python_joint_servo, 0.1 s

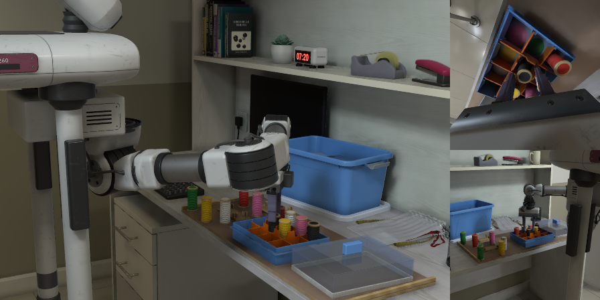R joints 66 99 -84 120 -80 90 -80, 654 -36 87, 0 0 -100, 71 71 0, 41. Torso joints 524. Base. Camera -170 -1272 579, 47 86 -22, 88 -48 1
arm.servo_j([1.150, 1.723, -1.474, 2.100, -1.397, 1.577, -1.400])
arm.gripper.move(0.041)
torso.move(0.524)
base.move(0.000, 0.000, 0.000)

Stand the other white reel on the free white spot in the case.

arm.servo_j([1.139, 1.747, -1.438, 2.094, -1.358, 1.597, -1.388])
